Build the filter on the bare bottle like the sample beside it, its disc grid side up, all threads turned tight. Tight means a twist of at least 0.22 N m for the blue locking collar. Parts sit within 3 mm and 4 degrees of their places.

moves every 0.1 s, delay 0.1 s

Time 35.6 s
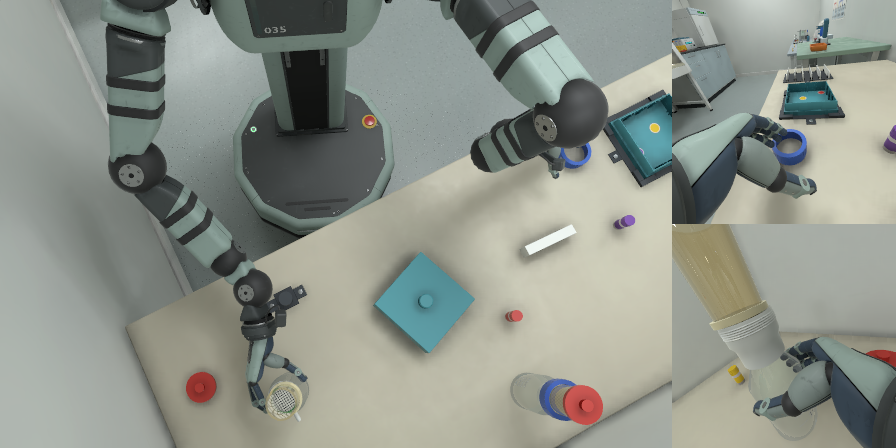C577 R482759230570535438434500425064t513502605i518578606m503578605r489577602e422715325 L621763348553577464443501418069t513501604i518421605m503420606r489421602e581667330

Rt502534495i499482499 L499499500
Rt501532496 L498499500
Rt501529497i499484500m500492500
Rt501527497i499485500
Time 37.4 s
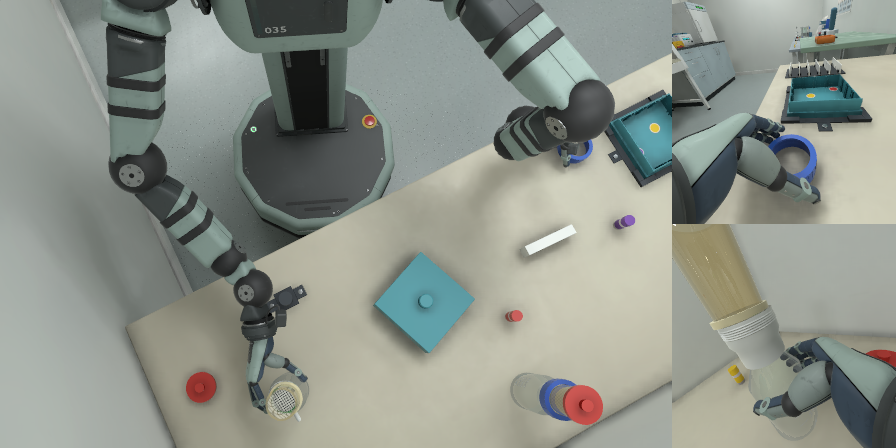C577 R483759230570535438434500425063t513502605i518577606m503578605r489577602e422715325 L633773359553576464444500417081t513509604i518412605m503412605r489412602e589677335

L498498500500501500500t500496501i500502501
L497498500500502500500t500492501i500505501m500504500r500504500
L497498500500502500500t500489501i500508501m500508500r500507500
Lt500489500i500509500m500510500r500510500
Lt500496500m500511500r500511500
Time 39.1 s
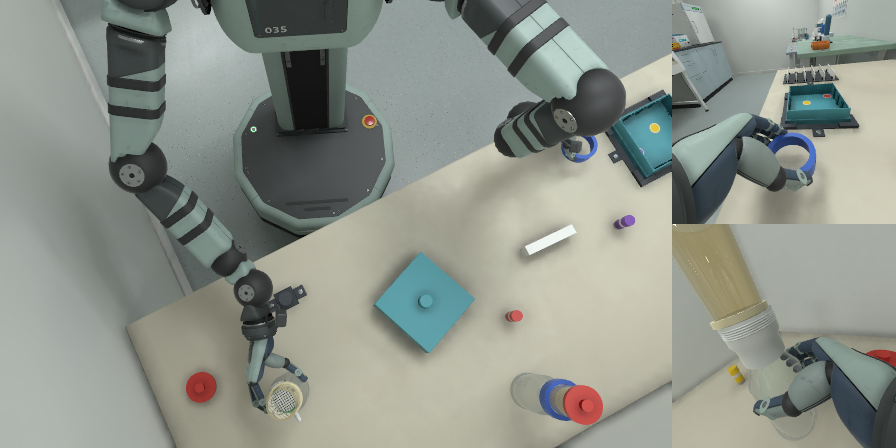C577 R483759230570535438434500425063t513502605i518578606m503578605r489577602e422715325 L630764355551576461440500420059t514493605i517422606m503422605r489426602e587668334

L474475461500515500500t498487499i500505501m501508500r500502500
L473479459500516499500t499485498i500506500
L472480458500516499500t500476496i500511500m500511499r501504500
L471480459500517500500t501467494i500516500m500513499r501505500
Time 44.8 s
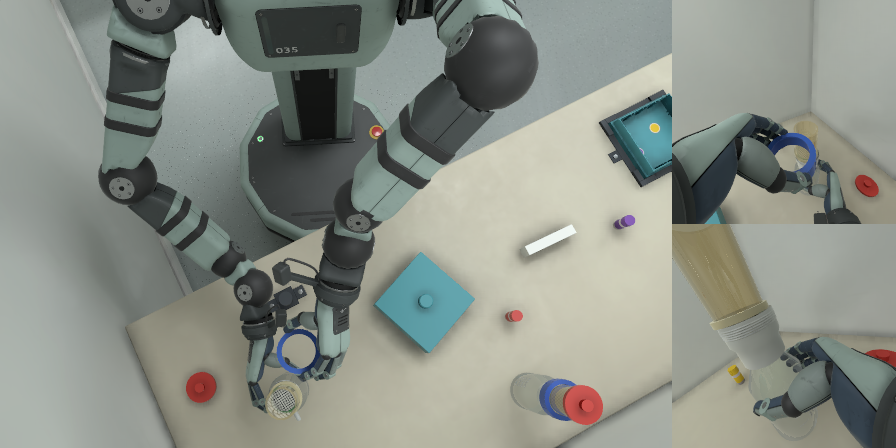C577 R483759230570535438434500425064t513501604i518577605m503578605r490577602e418716320 L492710250442576472457500590059t513494604i518423606m503422605r490426602e543625323

R496499513500499499500 Lt500481498r500502499 B514508497
R496499514 Lt500480498 B513507497
R496499513 Lt500479497i500510500r500503500 B513507497
R495499512 Lt501478497m500510499r500504500 B512506497
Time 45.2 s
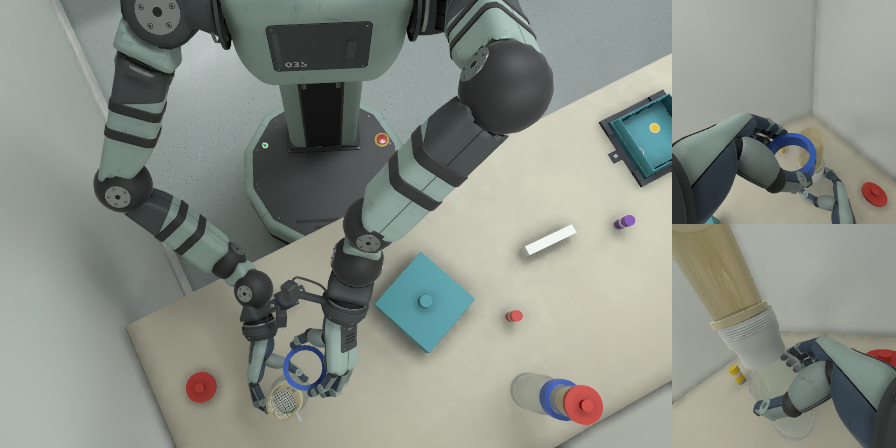C577 R483759230570535438434500425064t513501604i518577605m503578605r489577602e417715317 L495710245442576472457500590060t513494604i517422606m504422605r489426602e547625317

R496499512500499500500 B512506497
R497499511 Lt501479498 B510506498
R498499509 Lt500480498i500508500m500509499 B509505498
R499499507 B507504498
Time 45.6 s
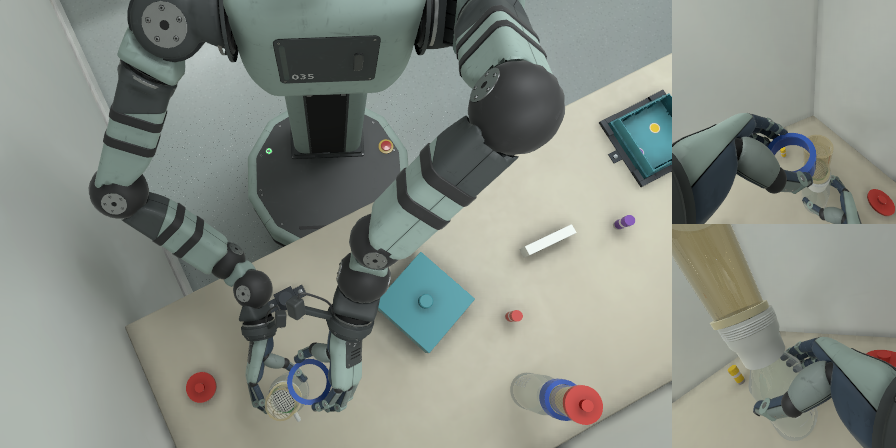C577 R483759230570535438434500425063t513501604i518577605m503578605r489577602e416715314 L497710240441576473458500591059t514494604i518423606m503423605r489427602e549625312

R498499506 Lt499482499i500507501m500508500 B506503499
R498499505 Lt499483499 B504502499
Lt499484499i500506501 B503501500
R500499502 Lt499480498i500508501
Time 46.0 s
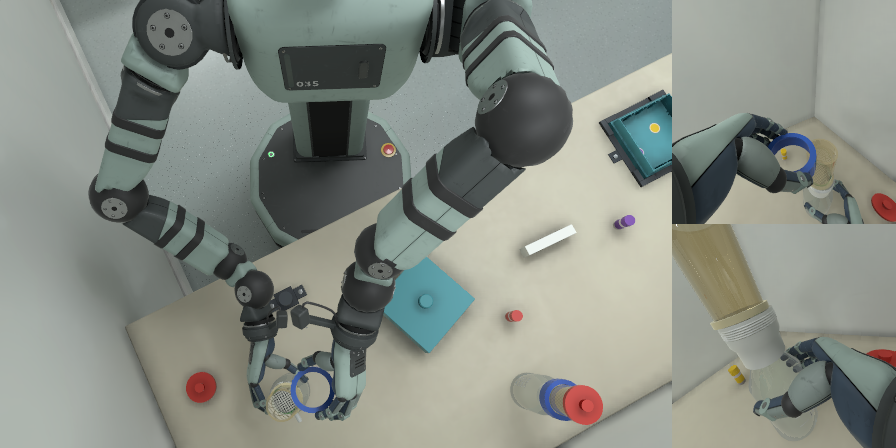C577 R483759230570535438433500425063t513501604i518577605m503578605r489577602e416715313 L498710237441576473458500591060t513495604i518423606m503423605r489427602e550625309

Lt500474496i500511500m501510499
Lt500472496i500513500m501511499r501504500
hold
Lt500473496i499512500
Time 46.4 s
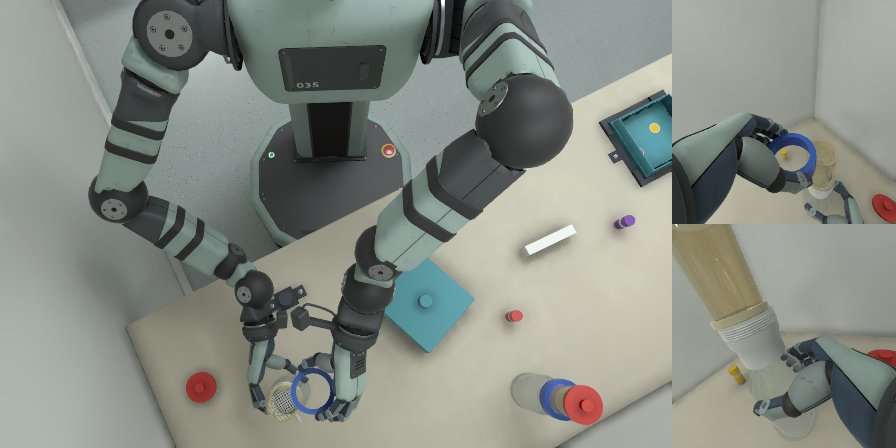C577 R483759230570535438434500425063t513501604i518577605m503578605r489577602e416715312 L498710237441576473458500591059t513494604i518423606m503423605r489427602e550625309

Lt500474496i499511500m500510499r500504500
Lt500475496i499510500
Lt500477497
Lt500478497i500509500m500509499
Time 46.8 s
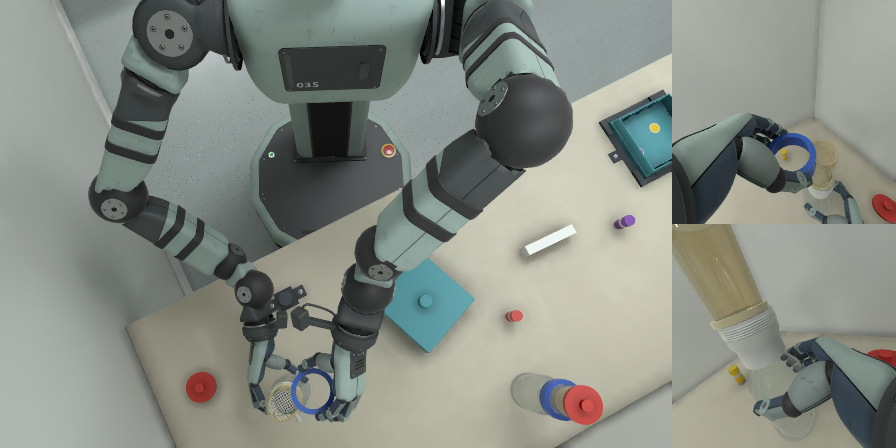C577 R483759229570535438434500425063t513501604i518577605m503578605r489577602e416715312 L498710237441576473458500591059t513494604i517423606m503423605r489427602e550625309

Lt500480498i500508501r501503500
L498499500t500481498
L490499496500500499500t499482499i500507501m501508500
L482500492t499481498i500508500r500503500
L476501490501500498500t500479498i500509501m500509500
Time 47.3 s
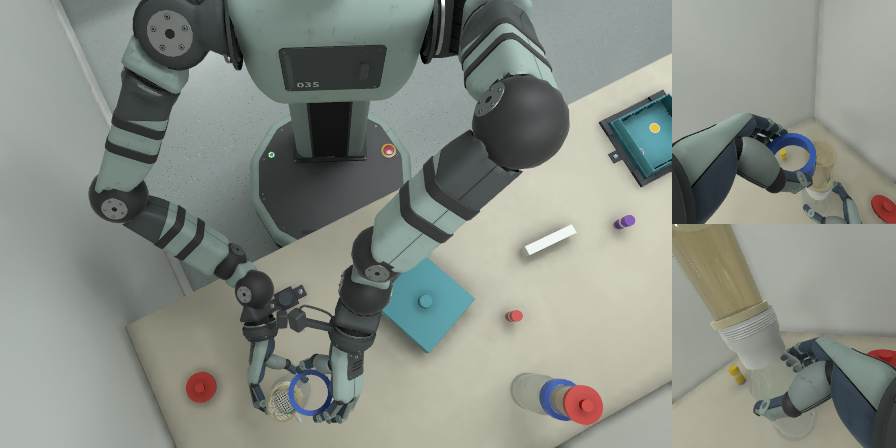C577 R483759230570535438434500425063t513501604i517577605m503578605r489577602e416715312 L496710236442577473458500591060t513495604i518423606m503423605r490427602e549626308

L476503490501500498500t500475497i500511501m500510499
L483508493500500498500r500504500
L491513496500500499500t500474496i500513500m501511499
L498514499t501473496
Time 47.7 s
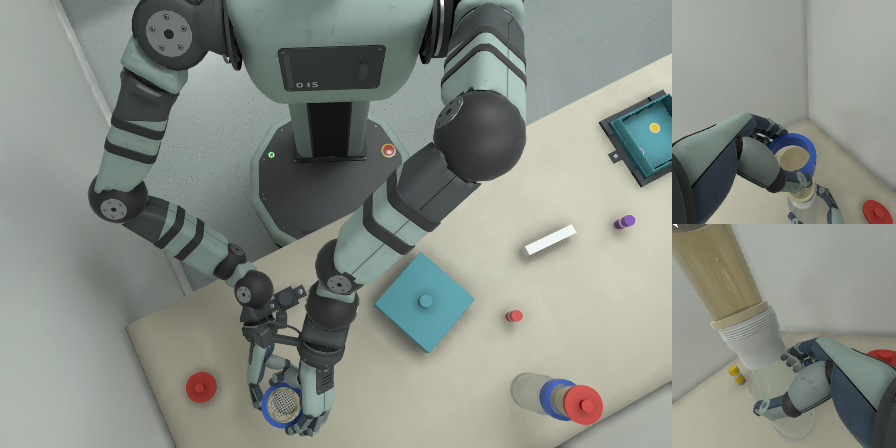C577 R483759229570535438433500425063t513501604i517577605m503578605r489577602e416715312 L486712231444579474459501591059t513494604i518423606m503423605r489427602e540631306

L501511501r501504500
L501506502i499512500m500511499
Lt500474496
L501499501
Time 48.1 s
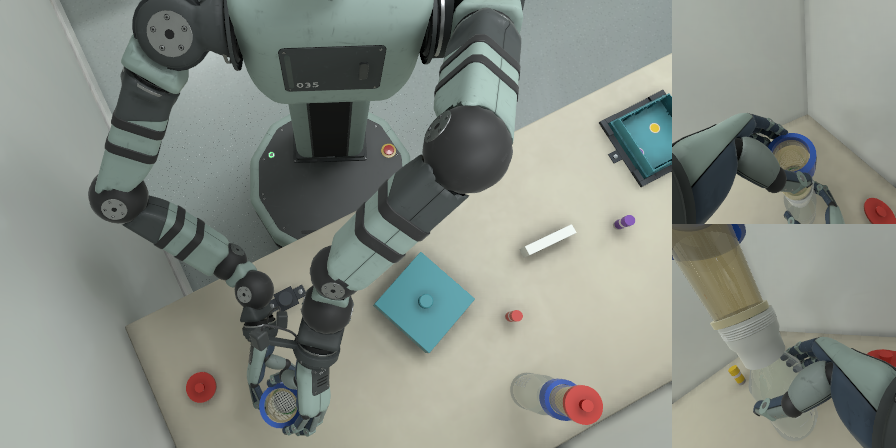C577 R483759229570535438434500425063t513501604i517577605m503578605r489577602e416715312 L486717231444579474459500591059t513494604i518423606m504423605r490427602e538634305

Lt500476497i500511501m500510499
Lt500477497i500510500
hold
L502499501
